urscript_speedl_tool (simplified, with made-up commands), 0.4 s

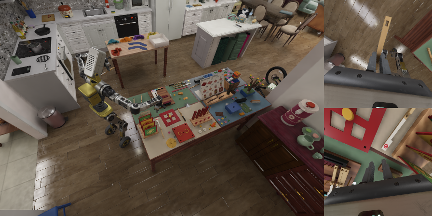R -16 1276 911, -7 100 -3, -39 -5 -92, 22. L -663 1124 1442, 0 100 0, 78 0 -62, 11. Base. Camera 1407, 2 80 60, 100 -3 0

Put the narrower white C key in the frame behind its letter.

right: speedl(in_tool([0.113, 0.152, 0.005, -0.03, -0.02, 1.30]), a=5)
right: rq_move(204)
left: speedl(in_tool([0.000, 0.000, 0.000, 0.00, 0.00, 0.00]), a=5)
left: rq_move(255)
set_base([0.000, 0.000, 0.000])
